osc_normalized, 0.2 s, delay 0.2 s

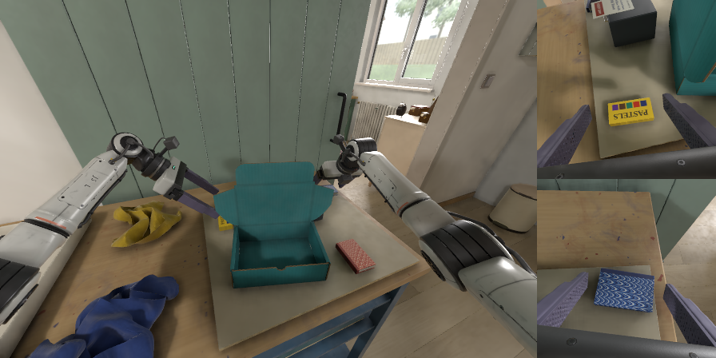R 784 -268 44, 58 6 -81, 11 -99 0, 113. L 637 133 95, 14 -67 -73, -98 -21 0, 107. Base. Camera 160 -5 450, 86 -5 -51, -6 -100 0

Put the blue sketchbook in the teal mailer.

[0.003, 0.001, -0.020, 0.000, 0.000, 0.000, -0.77, 0.000, 0.000, 0.000, 0.000, 0.000, 0.000, -0.67, 0.000, 0.000, 0.000]
